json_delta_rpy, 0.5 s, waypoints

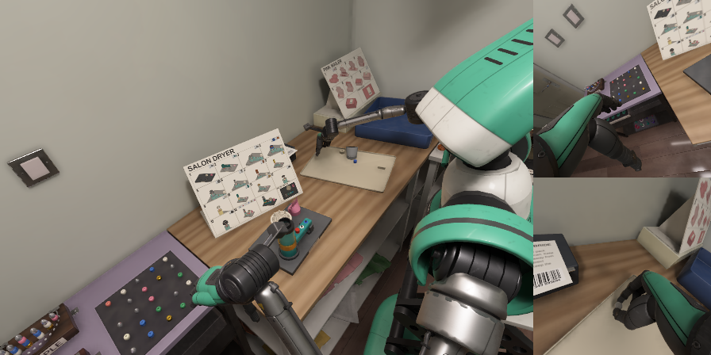R 650 -471 51, 24 10 -97, 40 -92 0, 3, tips 15 33 124, 16 58 126, 6 44 66, -9 41 58, -21 41 53. L 446 429 278, 0 0 -100, -100 0 0, 96, tips 15 12 123, 21 -106 124, 4 -106 125, -13 -107 122, -28 -104 102. Base. Camera 164 602 799, 49 -64 -59, -84 -52 -15

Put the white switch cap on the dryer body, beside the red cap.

{"right": {"position": {"x": -34.5, "y": 112.3, "z": 31.0}, "rotation": {"roll": 0.1, "pitch": 0.2, "yaw": 12.7}, "grip": 0.00, "thumb": {"thumb_x": 1.0, "thumb_y": 12.2, "thumb_z": -3.7}, "index": {"index_x": 2.0, "index_y": -12.2, "index_z": -4.1}, "middle": {"middle_x": 0.1, "middle_y": 1.1, "middle_z": -3.2}, "ring": {"ring_x": -0.6, "ring_y": 2.7, "ring_z": -2.5}, "little": {"little_x": 0.0, "little_y": 1.0, "little_z": -2.0}}, "left": {"position": {"x": -0.1, "y": 0.2, "z": -0.1}}, "base": {"forward": 0.0, "left": 0.1, "turn_left": 0.0}}
